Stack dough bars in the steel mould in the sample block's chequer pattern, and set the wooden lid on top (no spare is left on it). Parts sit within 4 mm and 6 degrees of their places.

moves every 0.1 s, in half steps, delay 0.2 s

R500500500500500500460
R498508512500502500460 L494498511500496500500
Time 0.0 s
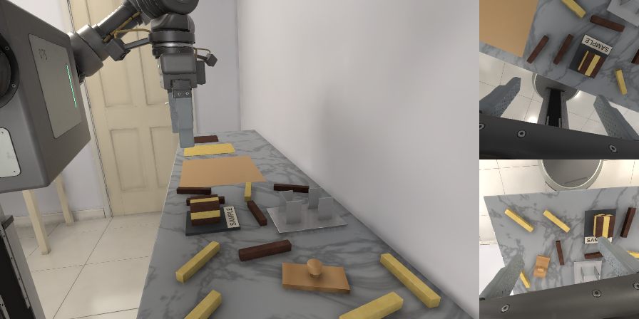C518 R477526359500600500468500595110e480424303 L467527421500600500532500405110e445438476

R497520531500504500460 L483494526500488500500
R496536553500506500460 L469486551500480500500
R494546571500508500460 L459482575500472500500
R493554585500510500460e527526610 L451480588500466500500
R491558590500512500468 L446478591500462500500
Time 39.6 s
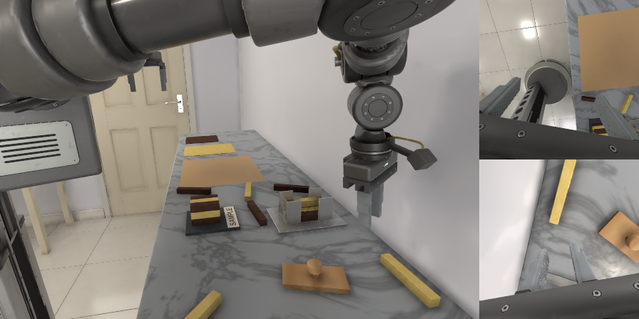C518 R563569358511599502422510438032e529480307 L421512493500600500598500480110e365440521

R531508442506538498500
R530512445505538496500
R524516452505534496500
R519518460506528498500
R513518473504522499500
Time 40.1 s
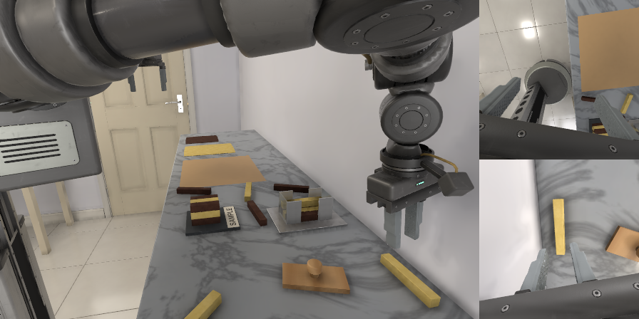C518 R570571344514599503407514467032e526484297 L421512493500600500598500480110e365440521

R509518484502516499500e499502496
R504514494e500500500
R502510499
hold
hold
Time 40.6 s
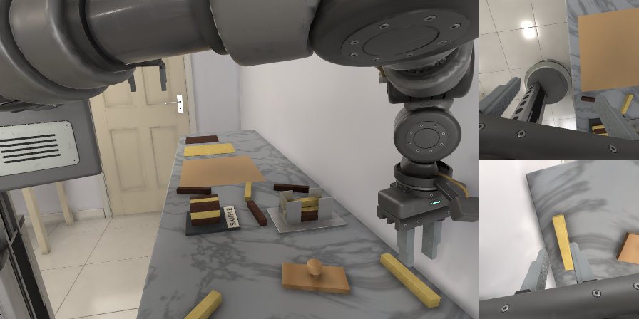C518 R573576339515599503403515481032e525486293 L421512493500600500598500480110e365440521

hold
R497532514500502500494
R493562526
R494566524
R500544511
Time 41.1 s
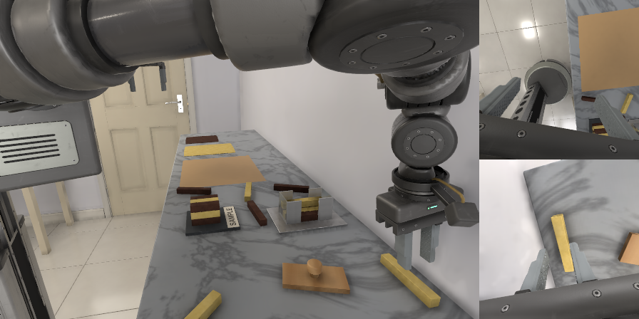C518 R572580340515599503403515482032e525487294 L421512492500600500598500480110e365440521

R501522502
hold
hold
R500498500502500499494
hold
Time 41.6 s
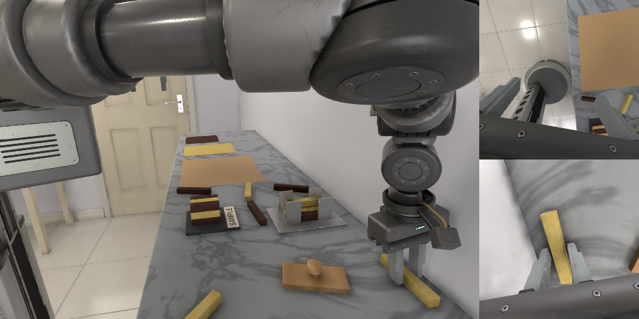C518 R572588342515599503403515482026e527493298 L421512492500600500598500480110e365440521

R499500498500500500494
hold
hold
R500500500500500500494
hold
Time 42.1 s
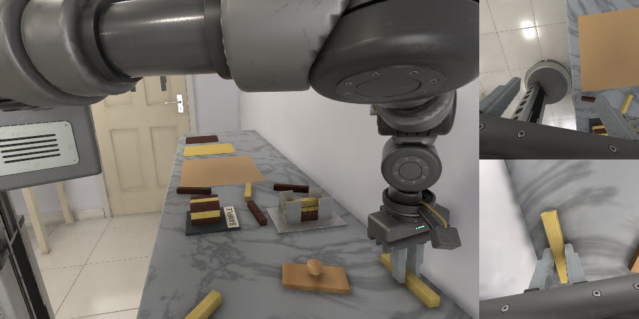C518 R572587342515599503403516482017e527493297 L421512493500600500598500480110e365440521

R500500500500500500504
hold
R500500500
R500488500
R500466500500498500500
R499446503500490500500
R496442506496478500500
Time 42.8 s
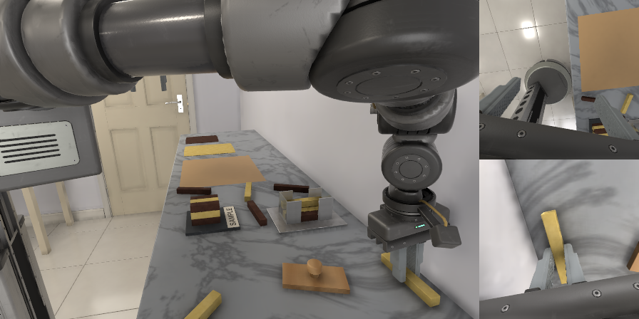C518 R572586342515599503403516482016e527493297 L421512493500600500598500480110e365440521

R491444516496468500500
R485450528494462500500e502460514
R478456537494460502500e503464518
R474464543494460502500e504472522
R471474546496460501500e505480524
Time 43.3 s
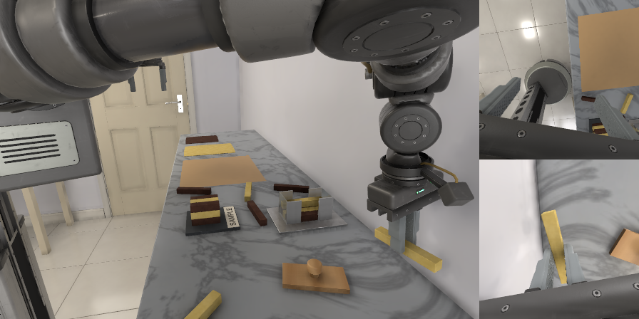C518 R570573346515599503410515460016e526485297 L421512493500600500598500480110e365440521

R470480549496458501500
R469486551496460501500
R468488554496460500500
R468492554496460500500
R468494554496458501500
